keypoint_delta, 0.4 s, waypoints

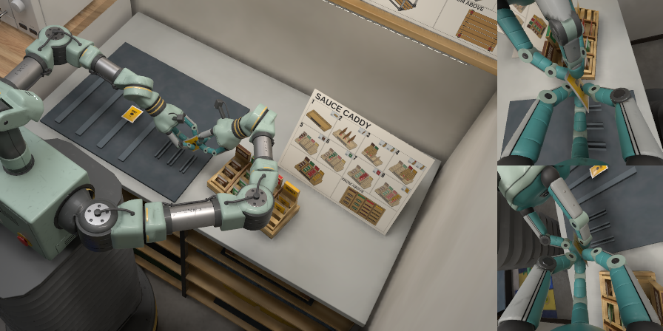R -19 1387 968, -68 72 14, 74 65 17, 0, tips 0 -6 146, 10 6 147, -6 4 146. L -50 1410 984, 67 69 -27, -24 -15 -96, 1, tips 0 13 146, 6 -3 146, -5 -3 146. Base. Camera 1575, 7 84 54, 100 -9 0

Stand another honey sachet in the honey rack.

R501495500503503501496497499t500509495i488493493m510494494 L493490502497499491502502512t500506500i506496500m494496500 B500500500
